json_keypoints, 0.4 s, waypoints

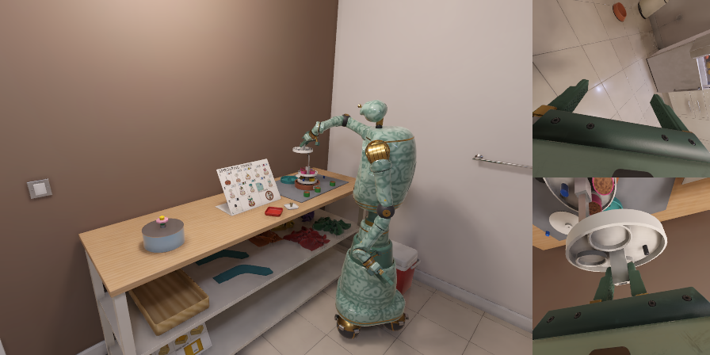R 544 -279 1200, 62 -36 -70, 50 87 -1, 24. L -77 325 589, -75 26 -60, -18 80 57, 110. Base. Camera 128 1800 1621, 31 -90 -30, -95 -32 0
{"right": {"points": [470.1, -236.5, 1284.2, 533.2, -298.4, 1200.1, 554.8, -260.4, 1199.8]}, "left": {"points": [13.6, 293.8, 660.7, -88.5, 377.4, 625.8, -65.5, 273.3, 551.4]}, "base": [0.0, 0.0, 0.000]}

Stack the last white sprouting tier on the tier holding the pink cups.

{"right": {"points": [435.6, -273.1, 1272.8, 503.3, -325.0, 1187.7, 513.9, -306.5, 1187.5]}, "left": {"points": [13.6, 294.0, 660.7, -88.4, 377.6, 625.7, -65.5, 273.4, 551.4]}}
